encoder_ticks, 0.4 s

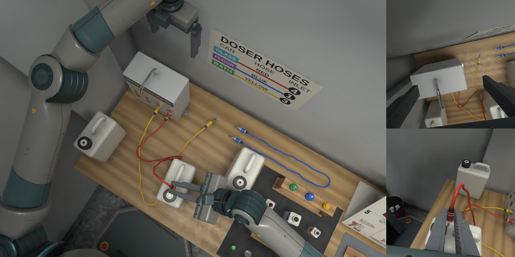R joints 83 42 -74 126 -64 57 -27, 415 5 1106, -26 73 -64, 95 30 -4, 15. L joints 111 19 -84 43 -85 113 -154, 753 239 1263, 0 0 -100, 0 -100 0, 128. Torso joints 721. Camera 422 -56 2000, 20 13 -97, 57 -82 0
2988,2529,1207,3486,1315,2698,1737,15,3313,2264,1092,2541,1080,3336,301,128,721

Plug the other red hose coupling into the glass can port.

2880,2600,1208,3583,1232,2560,1732,0,3313,2263,1091,2539,1080,3335,300,128,721
